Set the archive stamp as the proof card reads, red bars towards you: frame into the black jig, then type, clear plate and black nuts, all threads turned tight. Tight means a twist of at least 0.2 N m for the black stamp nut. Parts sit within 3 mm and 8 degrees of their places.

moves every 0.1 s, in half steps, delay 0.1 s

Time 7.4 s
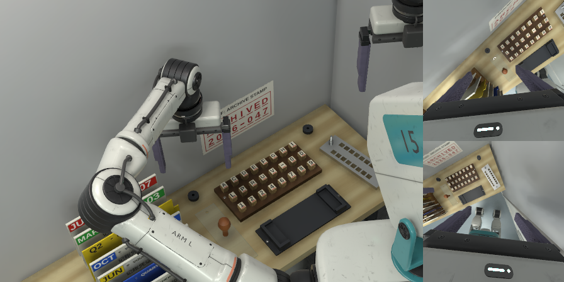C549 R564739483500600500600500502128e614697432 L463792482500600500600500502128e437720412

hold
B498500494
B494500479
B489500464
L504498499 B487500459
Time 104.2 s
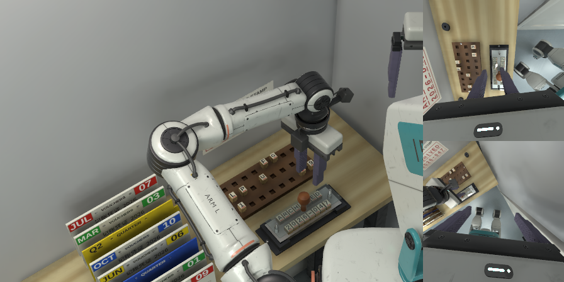C549 R577739476500600500599500490128e620698420 L524808485500600501565501424038e459734447

L511532614510450497500e551518534
L507546614512450496500e553526535
L504552612512452496500e557534535
L506552610512452496500e561540532
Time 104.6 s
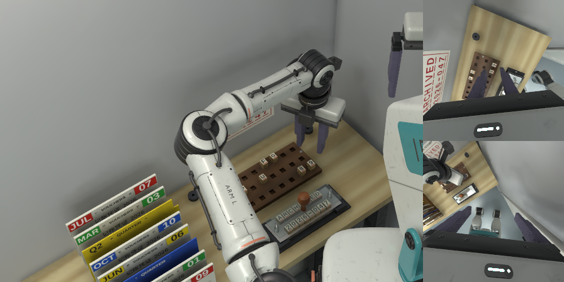C549 R577739476500600500599500490128e620698420 L527814512499600508590504457038e471737455

L505550604511452494500e562542528
L504546596511452494500
L504542580511456494500
L504538560511464494500
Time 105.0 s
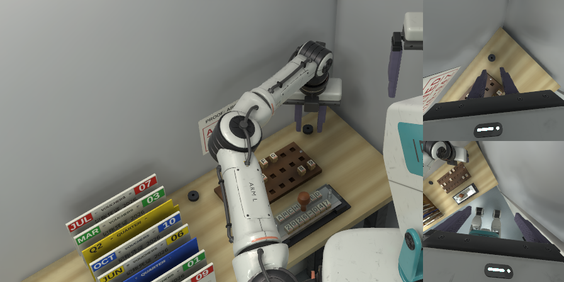C549 R577739476500600500599500490128e620698420 L529824534499599515600502493038e486746461

L501534536508480497500
L498526516
L499514504502500500500
hold
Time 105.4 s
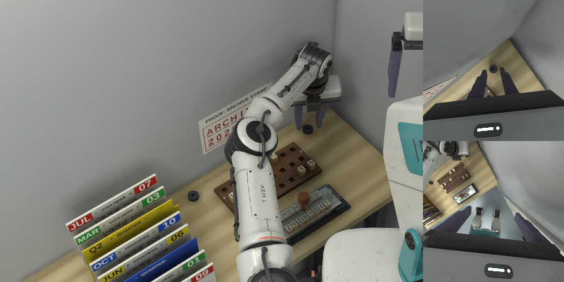C549 R577739476500600500599500490128e620698420 L529830540499598518600500506038e493753463

hold
L500500502
hold
hold
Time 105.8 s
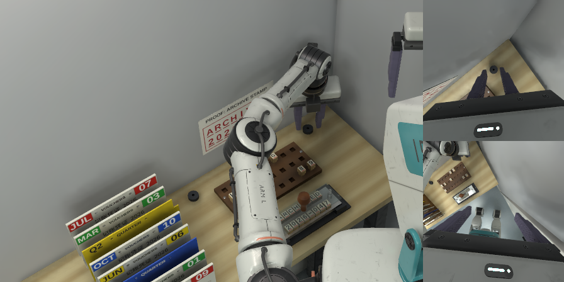C549 R577739476500600500599500490128e620698420 L529831540499598519600500506038e493753463

L500518502
L501532506
L501532506
L501520506500500500462
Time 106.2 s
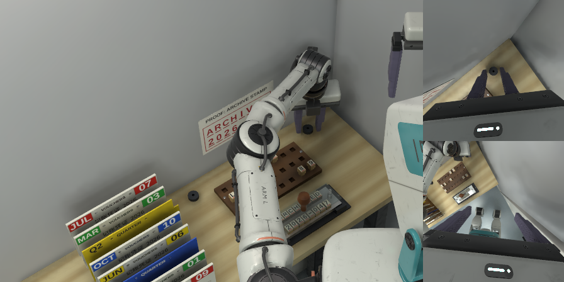C549 R577739476500600500599500490128e620698420 L529834541499598518600500506038e494756463

L500510502
hold
hold
hold
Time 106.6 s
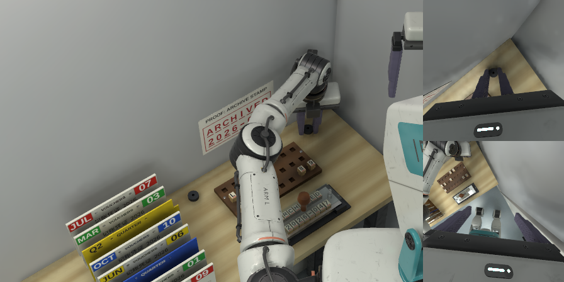C549 R577739476500600500599500490128e620698420 L529837542499598518600500506024e496758464

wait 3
L502484486500486498500
L504468465498468498500e475458495
L503460433494446499500e462444489
L506460402492428497500e456438486
